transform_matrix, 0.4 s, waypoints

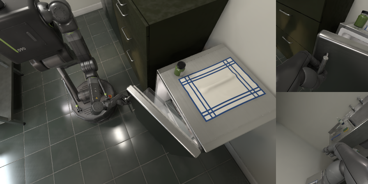R 413 -92 1370, 19 98 -6, 98 -19 -7, 96, tips 15 -12 123, 21 106 124, 4 106 125, -13 107 122, -28 104 102. L 434 362 745, 44 65 -62, 82 -57 0, 0, tips 14 -44 122, 21 -51 126, 5 -49 125, -13 -59 122, -28 -49 109. Camera 764 357 1587, -41 10 -91, 39 92 -8
right matrix: 0.080 0.979 0.190 0.413 0.041 -0.194 0.980 -0.092 0.996 -0.070 -0.056 1.370; gripper: 0.096; thumb: 0.015 -0.012 0.123; index: 0.021 0.106 0.124; middle: 0.004 0.106 0.125; ring: -0.013 0.107 0.122; little: -0.028 0.104 0.102
left matrix: 0.352 0.824 0.443 0.434 0.510 -0.566 0.648 0.362 0.785 -0.002 -0.620 0.745; gripper: 0.000; thumb: 0.014 -0.044 0.122; index: 0.021 -0.051 0.126; middle: 0.005 -0.049 0.125; ring: -0.013 -0.059 0.122; little: -0.028 -0.049 0.109

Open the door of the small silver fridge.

right matrix: 0.079 0.978 0.193 0.414 0.039 -0.196 0.980 -0.094 0.996 -0.070 -0.054 1.370
left matrix: 0.355 0.830 0.431 0.443 0.520 -0.558 0.646 0.343 0.777 -0.005 -0.630 0.745; thumb: 0.020 -0.074 0.106; index: 0.019 -0.029 0.115; middle: 0.005 -0.040 0.120; ring: -0.012 -0.054 0.120; little: -0.027 -0.049 0.109
